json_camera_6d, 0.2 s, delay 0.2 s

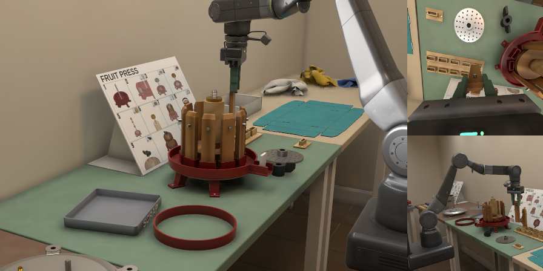R 93 -145 1675, -2 96 28, -21 27 -94, 33. Base. Camera 542, 2 -96 -28
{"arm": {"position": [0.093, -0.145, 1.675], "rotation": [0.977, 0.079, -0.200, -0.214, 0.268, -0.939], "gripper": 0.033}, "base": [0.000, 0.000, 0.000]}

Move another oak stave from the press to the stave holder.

{"arm": {"position": [0.094, -0.124, 1.727], "rotation": [0.886, 0.150, -0.438, -0.462, 0.239, -0.854], "gripper": 0.000}, "base": [0.000, 0.000, 0.000]}
